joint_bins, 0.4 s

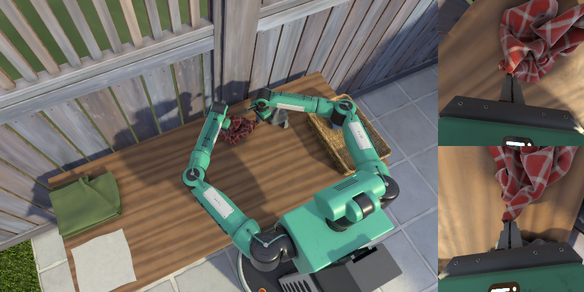R joints 81 22 -91 70 83 -83 -51, 704 -114 879, 0 0 -100, 99 17 0, 2. L joints 77 18 -83 62 78 -87 -6, 732 113 880, -1 0 -100, -76 -64 0, 2. Torso joints 638. Base. Camera 34 459 2326, 39 -19 -90, -43 -90 1

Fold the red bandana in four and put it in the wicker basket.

130 132 130 136 128 126 133 6 130 133 130 138 128 125 138 5 128 128 128 128
